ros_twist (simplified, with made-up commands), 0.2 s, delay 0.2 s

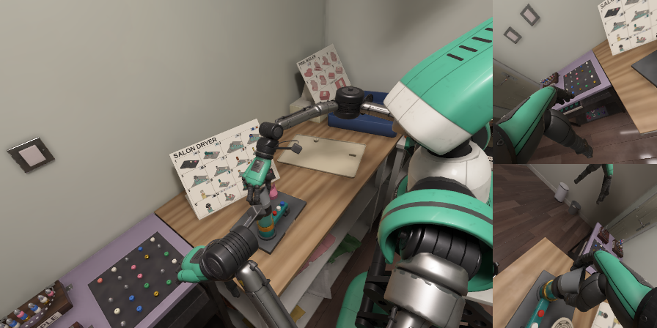R 510 101 203, 0 0 -100, 11 99 0, 43, tips 14 17 124, 24 75 125, 6 75 125, -10 43 56, -22 42 51. L 446 429 278, 0 0 -100, -100 0 0, 96, tips 15 12 123, 21 -106 124, 4 -106 125, -13 -107 122, -28 -104 102. Base. Camera 164 602 799, 49 -64 -59, -84 -52 -15

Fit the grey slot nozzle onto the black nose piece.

right_twist: {linear: {x: 0.003, y: 0.003, z: -0.011}, angular: {x: 0.01, y: -0.01, z: -0.02}}
right_gripper: {position: 0.028}
right_thumb: {thumb_x: 0.000, thumb_y: 0.000, thumb_z: 0.000}
right_index: {index_x: 0.000, index_y: 0.000, index_z: 0.000}
right_middle: {middle_x: 0.000, middle_y: 0.000, middle_z: 0.000}
right_ring: {ring_x: 0.000, ring_y: 0.000, ring_z: 0.000}
right_little: {little_x: 0.000, little_y: 0.000, little_z: 0.000}
left_twist: {linear: {x: 0.000, y: 0.000, z: 0.000}, angular: {x: 0.00, y: 0.00, z: 0.00}}
left_gripper: {position: 0.096}
left_thumb: {thumb_x: 0.000, thumb_y: 0.000, thumb_z: 0.000}
left_index: {index_x: 0.000, index_y: 0.000, index_z: 0.000}
left_middle: {middle_x: 0.000, middle_y: 0.000, middle_z: 0.000}
left_ring: {ring_x: 0.000, ring_y: 0.000, ring_z: 0.000}
left_little: {little_x: 0.000, little_y: 0.000, little_z: 0.000}
cmd_vel: {linear: {x: 0.000, y: 0.000}, angular: {z: 0.00}}
